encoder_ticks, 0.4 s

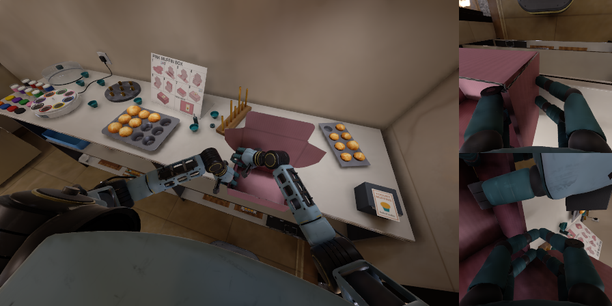R joints 22 1 -39 78 44 -55 -50, 497 112 101, 26 71 -66, 7 67 74, 0, tips 19 0 129, 19 11 132, -19 7 131, -19 -5 130. L joints 15 36 -47 106 38 -72 -44, 408 112 34, 17 -26 -95, 2 97 -26, 4, tips 18 7 129, 19 -13 129, -19 -13 130, -19 6 129. Torso joints 884. Base. Head 18 55. Camera 119 22 693, 55 18 -82, 31 -95 0
2298,2060,1610,2941,2544,1423,1476,0,19,0,129,19,11,132,-19,7,131,-19,-5,130,2219,2453,1516,3252,2481,1233,1549,4,18,7,129,19,-13,129,-19,-13,130,-19,6,129,884,0,0,2048,2253,2673

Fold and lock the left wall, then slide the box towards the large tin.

2298,2057,1609,2903,2557,1445,1450,0,18,14,119,19,-22,111,-19,-25,110,-19,23,112,2222,2452,1516,3245,2486,1232,1546,0,19,4,128,19,-9,127,-19,-7,127,-19,2,128,883,0,0,2048,2254,2673
